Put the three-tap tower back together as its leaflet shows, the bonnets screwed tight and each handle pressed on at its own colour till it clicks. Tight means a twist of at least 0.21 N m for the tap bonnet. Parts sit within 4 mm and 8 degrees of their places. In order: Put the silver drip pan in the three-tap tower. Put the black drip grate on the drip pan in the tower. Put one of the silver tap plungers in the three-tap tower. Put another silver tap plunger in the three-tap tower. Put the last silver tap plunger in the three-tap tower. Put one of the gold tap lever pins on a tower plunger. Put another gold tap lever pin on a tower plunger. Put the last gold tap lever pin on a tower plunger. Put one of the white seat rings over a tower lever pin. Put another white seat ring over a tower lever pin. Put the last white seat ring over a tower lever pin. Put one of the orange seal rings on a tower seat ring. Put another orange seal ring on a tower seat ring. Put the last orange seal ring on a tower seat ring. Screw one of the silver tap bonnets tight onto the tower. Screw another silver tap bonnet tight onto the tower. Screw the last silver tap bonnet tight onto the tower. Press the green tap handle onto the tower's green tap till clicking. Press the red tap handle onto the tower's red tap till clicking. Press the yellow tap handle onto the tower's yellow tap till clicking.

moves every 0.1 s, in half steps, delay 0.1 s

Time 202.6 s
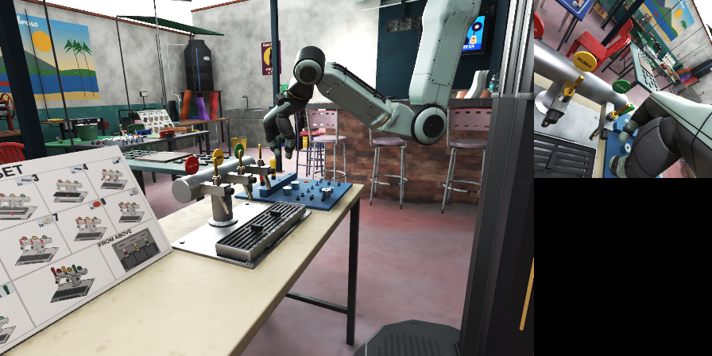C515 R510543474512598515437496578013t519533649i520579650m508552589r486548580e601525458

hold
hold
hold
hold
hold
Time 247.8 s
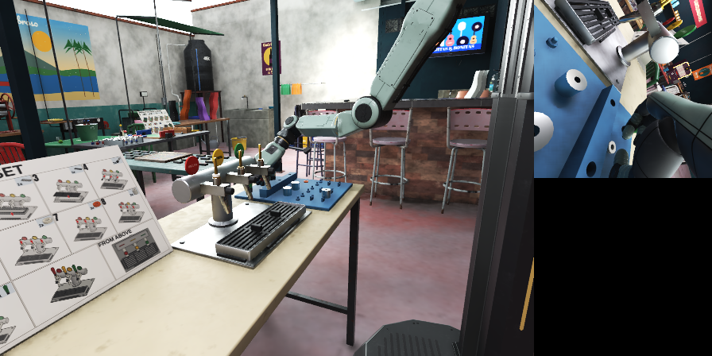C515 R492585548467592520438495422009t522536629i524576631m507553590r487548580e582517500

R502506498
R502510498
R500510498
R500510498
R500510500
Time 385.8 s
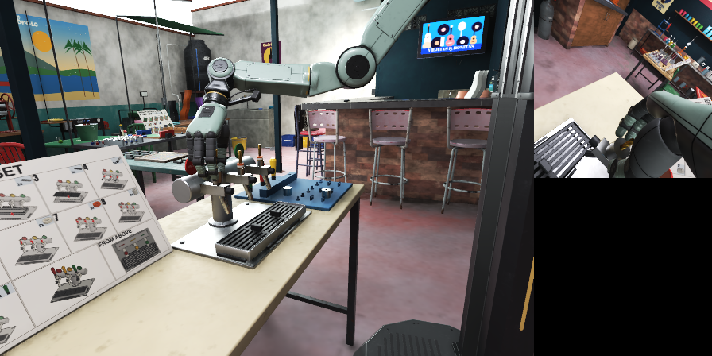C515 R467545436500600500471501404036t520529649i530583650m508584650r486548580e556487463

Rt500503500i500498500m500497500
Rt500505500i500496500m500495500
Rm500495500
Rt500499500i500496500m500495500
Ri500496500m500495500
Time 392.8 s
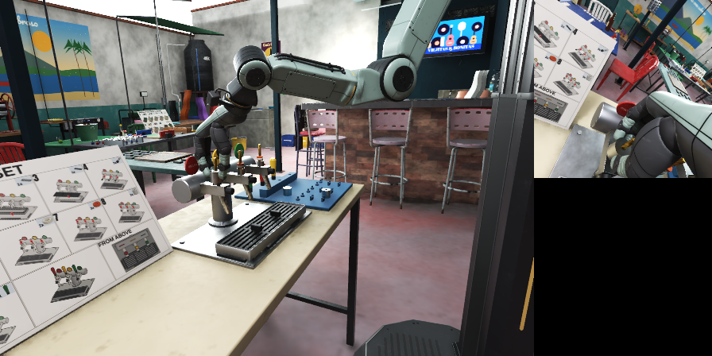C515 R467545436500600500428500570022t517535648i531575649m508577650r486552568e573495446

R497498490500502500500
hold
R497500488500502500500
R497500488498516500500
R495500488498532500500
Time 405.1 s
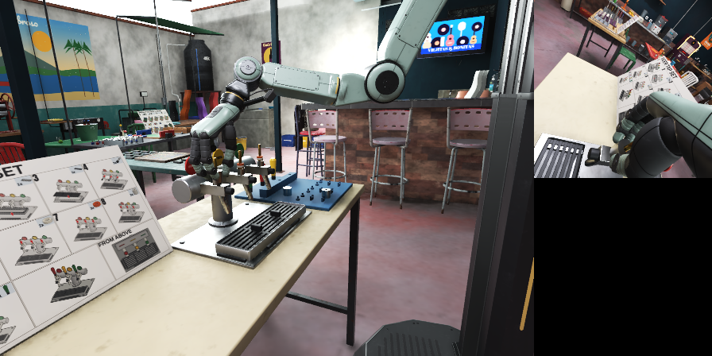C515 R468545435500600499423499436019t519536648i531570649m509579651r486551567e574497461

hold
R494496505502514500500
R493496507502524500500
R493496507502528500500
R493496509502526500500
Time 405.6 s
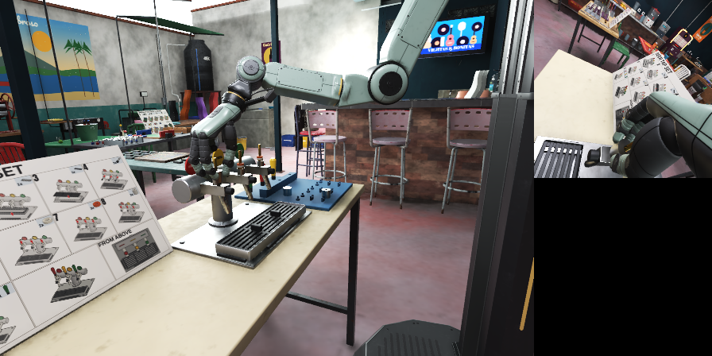C515 R468545435500600500418500443019t519536648i531570649m508579651r486551567e575498460

R493496509502518502500
Rt509528490i497492497m499480491
hold
R493496509500502500500
Rt500524491
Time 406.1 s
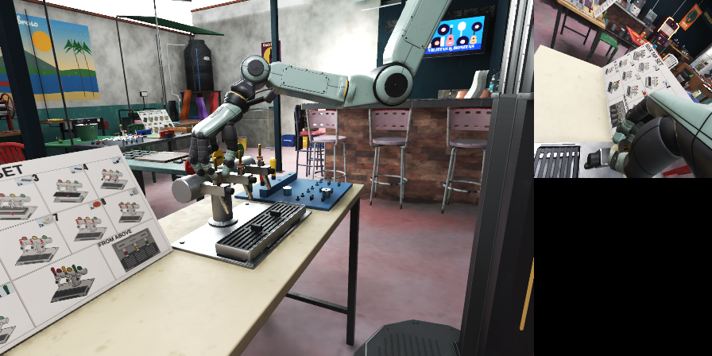C515 R468545435500600500412500452017t523538648i531569649m507579651r486551567e577498459

hold
R500500504500500500500
Rt498523492
hold
hold
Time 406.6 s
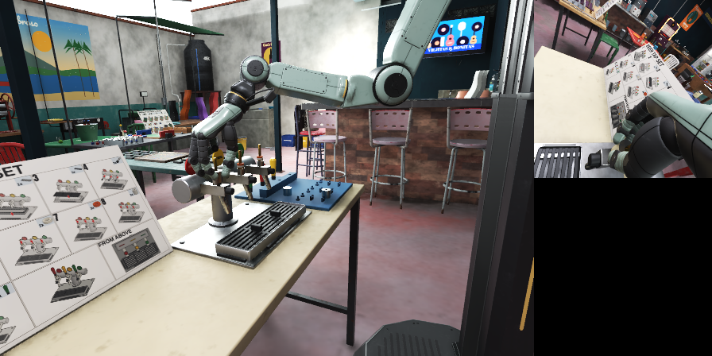C515 R468545434500600500412500452016t525539648i530569648m507579651r486551567e577498459

R500500502500500500500
Rt498523492i499494498m500480491
hold
hold
R500500500500500500500t497523492
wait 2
Rt496524491i499496498
hold
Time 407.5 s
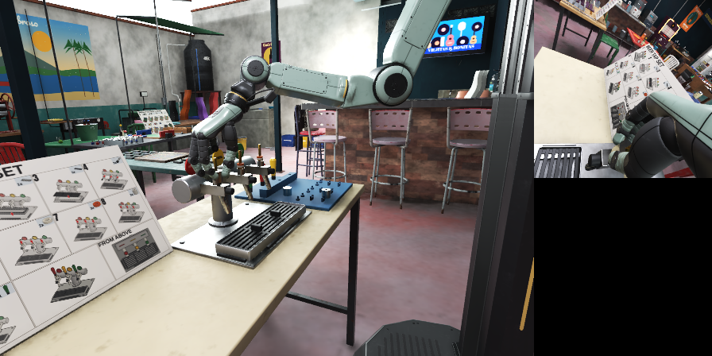C515 R468545434500600499413500451015t523539648i530568648m507579650r486551567e577498459

Rt498513496i499498499m500489496
Rt500501500i500500501m500499500
Rt501499500i500501500m500501500
hold
Rt500500499i500501500
Rt500499500i500501500m500501500
Rt500496500i500505500m500504499
Rt498491500i500515501m500508499r500498505
Rt497492500i501516501m501505499r500499506
Ri501509501m501501500r500500508
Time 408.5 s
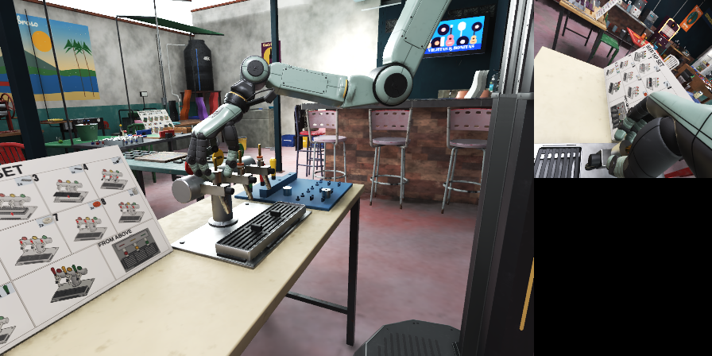C515 R468545434500600499413500451034t523530648i530580649m507587650r486550570e577498459

Rt498499500m501498500r500499507
Rm500498500
Rr500499503
hold
hold
R497482506502504500500t499499500i500501500m500501500r500500501
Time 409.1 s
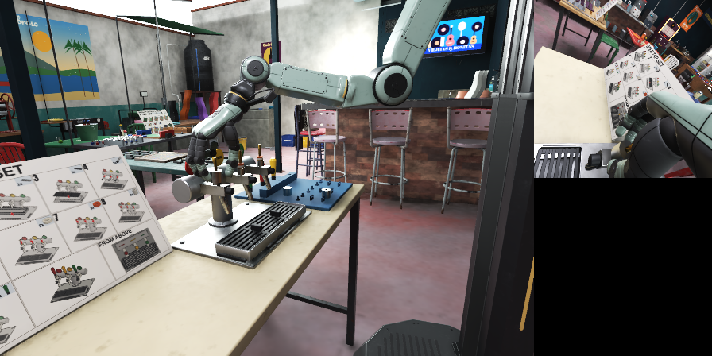C515 R468545434500600499413500451038t520528648i531585650m508585650r487549579e577498459

R495464513
R497452510
R503448512
R510442521500498500500
R518438536500496498500
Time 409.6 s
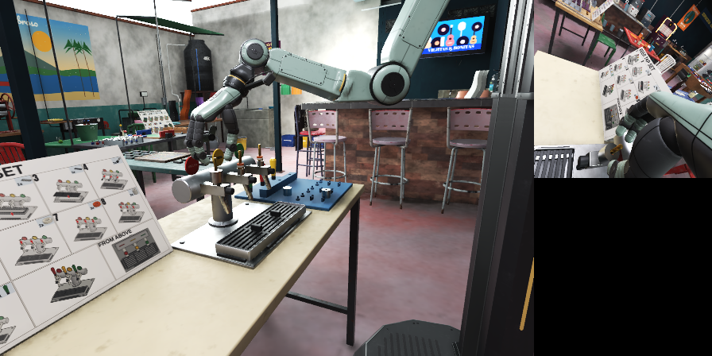C515 R468534437500600500412500453040t519527648i531586650m508586650r486549580e576498459

R526438556500494498500
R531440569500492498500
R536454581502492496500
R541472586
R545494590
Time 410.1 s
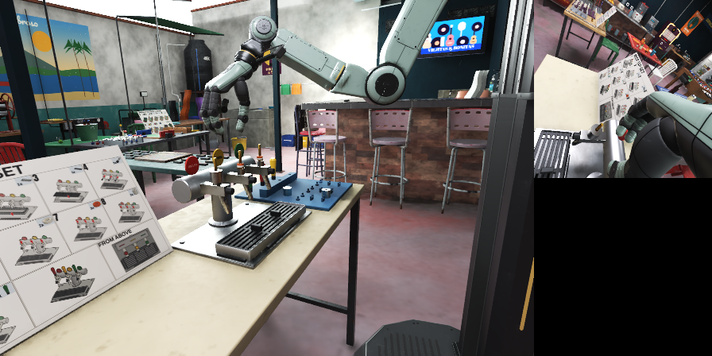C515 R476519455500600501415501448040t519527648i531586650m508586650r486549580e576498465

R545512592500500498500
R547520594500502498500
R548524596
R548526596
R548528596502502498500
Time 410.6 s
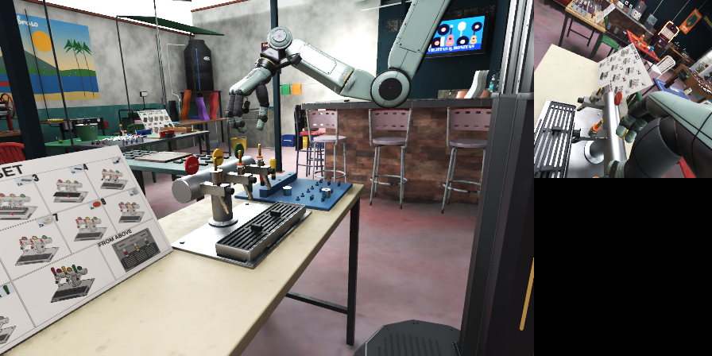C515 R489523480501600500414501448040t519527648i531586650m508586650r486549580e584500472

R545530592502504500500
R545538586
R544550578
R541562570
R538574563
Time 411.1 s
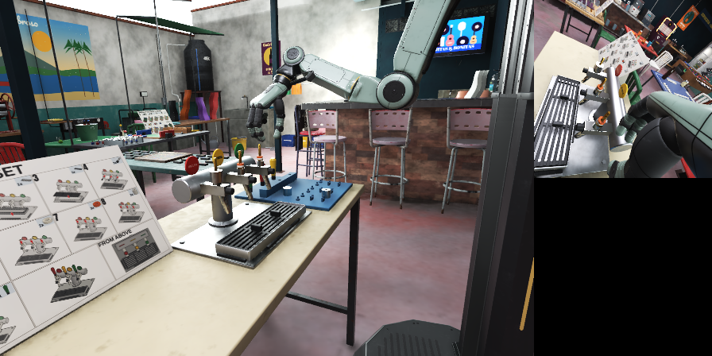C515 R501534504501600500413501450040t519527648i531586650m508586650r486549580e592502477

R538584557
R538586555
R537584553502500502500
R535584551
R533580547
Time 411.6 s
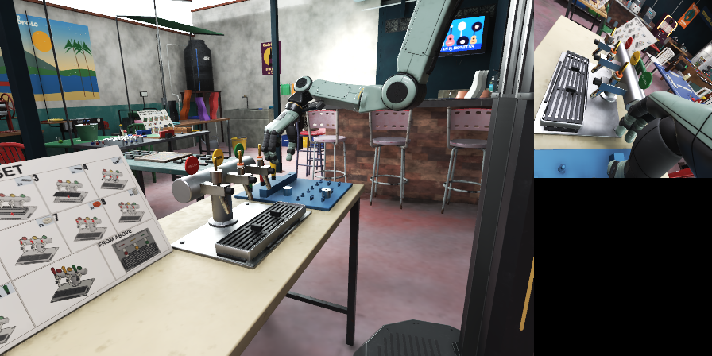C515 R512557519500600500414500450040t519527648i531586650m508586650r486549580e597503480

R524572536
R516562524
R509550511
R502536504
R500518500
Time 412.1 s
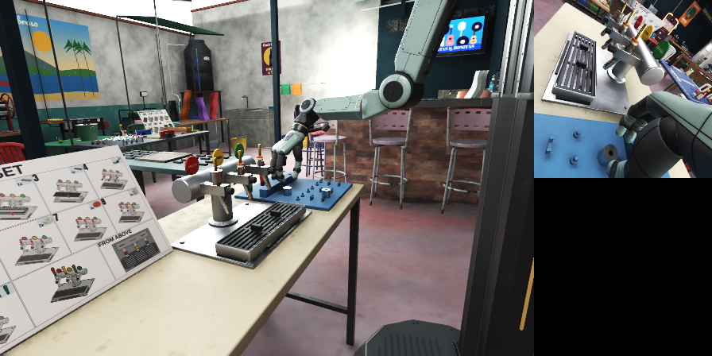C515 R516574527500600500414500450040t519527648i531586650m508586650r486549580e597502483

R500504500
hold
hold
R498508498500498500500
R496520498500496500500
R496526498
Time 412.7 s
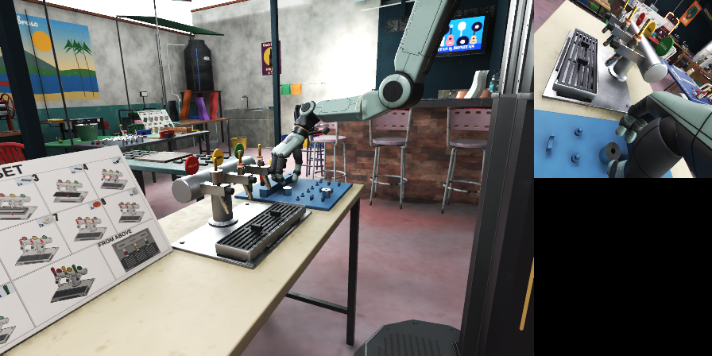C515 R516576527500600501414501450040t519527648i531586650m508586650r486549580e596502484

R498528498498498500500
R500526498
R500520498500498500500
R498510500
hold
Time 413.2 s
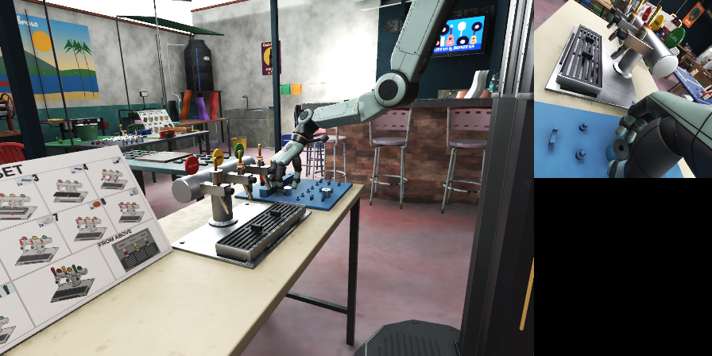C515 R516583526500600500415500448040t519527648i531586650m508586650r486549580e594501486

R500500500
hold
Ri500499500m500498500
Rt500504500i500496500m500495500
hold
Ri500496500m500495500
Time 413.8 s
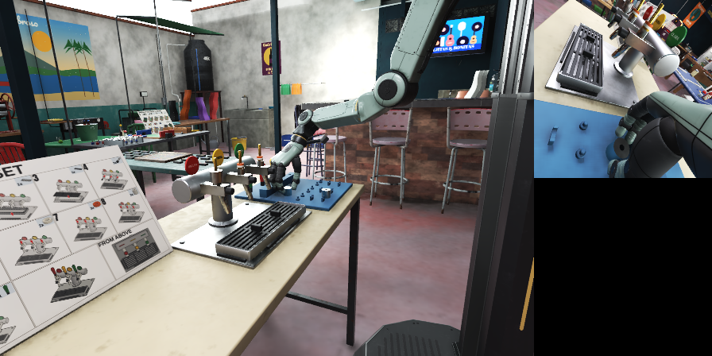C515 R516584526500600500415500447035t519529648i531583650m508583650r486549580e594501486

Rt500502500i500496500m500495500
Rt500502500i500496500m500495500
Rt500503500i500496500m500495500
Ri500496500m500499500
Rt500498500i500495500
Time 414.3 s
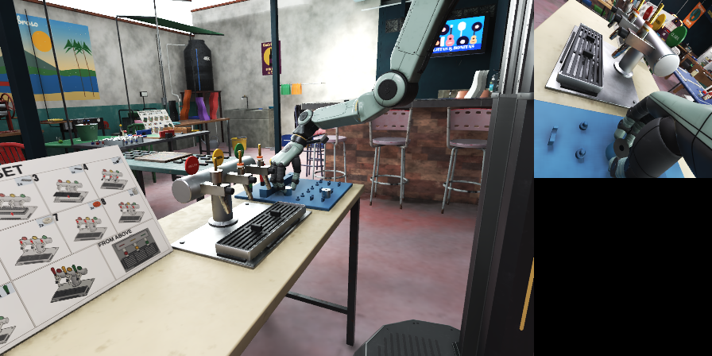C515 R516584526500600500415500447027t520532648i531578650m508577650r486549580e594501486

Rt500501500i499500500m500498499
Rt500507499i499499499m500495498r500500498
Rt501509499m500496499r500500496
Ri500497499m500496499
Rt500508498r500500497
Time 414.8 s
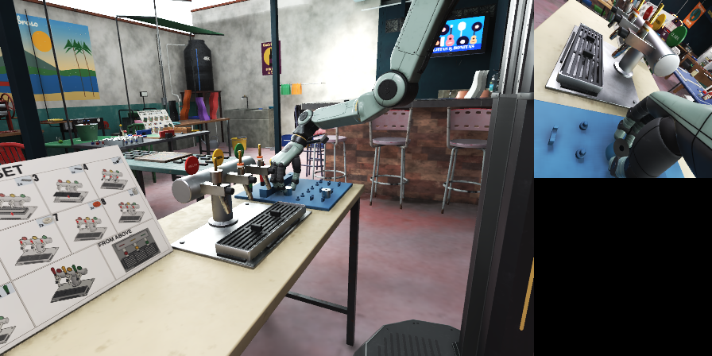C515 R516584526500600500415500447025t520532649i531577650m508576650r487549577e594501486

Rt500509498i499495499m500494498r500500497
Rr500500497
Rt500509498r500501497
R500498500t500510498r500501497
R500488500r500501497
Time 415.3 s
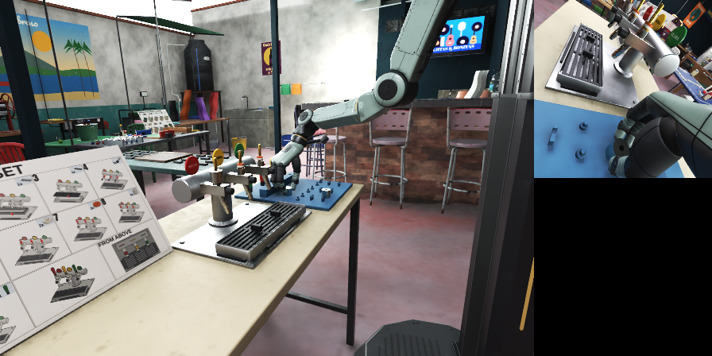C515 R516584526500600500415500447024t520533648i530576650m508576650r486550572e594501486

R500472498r500501497
R495456490500498500500
R492442481500494500500r500501498
R487430469500490500500t500511497i500495499m499493498
R480420458498488498500t500512497i500494499r500501499
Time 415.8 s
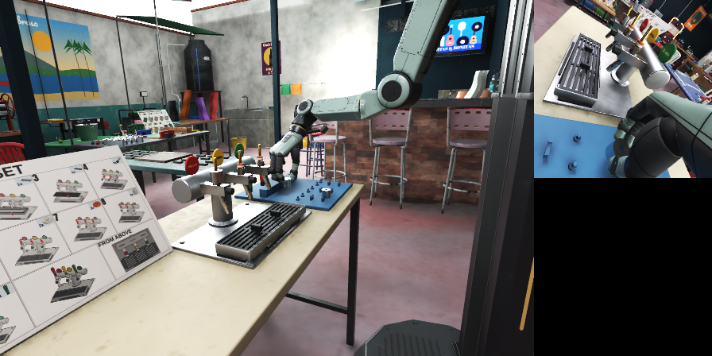C515 R514573523500600501417500445024t520533649i531576650m508576650r486551568e596502484

R475414450498486498500
R473412446498484498500
R472410442498482498500m500493497
R470408443498480498500
R468412439498478498500
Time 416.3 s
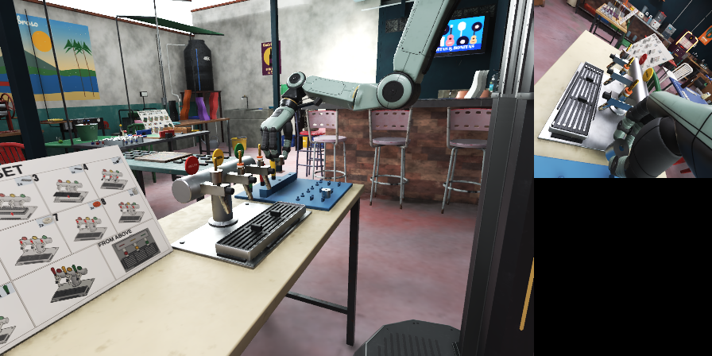C515 R508551511501600500425501434023t520533648i531576650m508575650r486552567e594502480

R464418437498476500500
R459426432498472502500
R455430426498470502500
R452440422500468502500
R450450419500466502500
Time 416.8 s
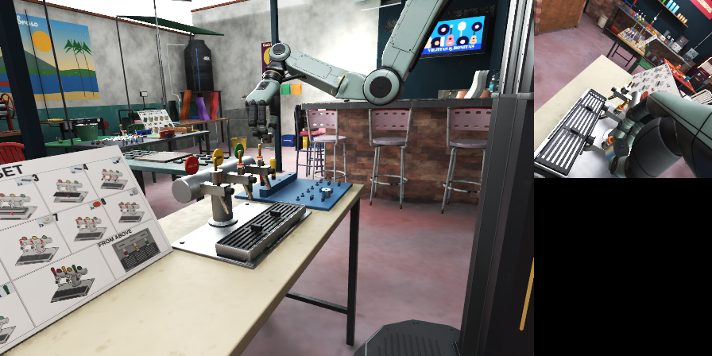C515 R497528490500600501445501417023t520533648i531576650m508575650r486552567e583499480

R449464413498468502500
R449474411498472500500
R451484414498474498500
R456492422498478498500
R468500443498484500500
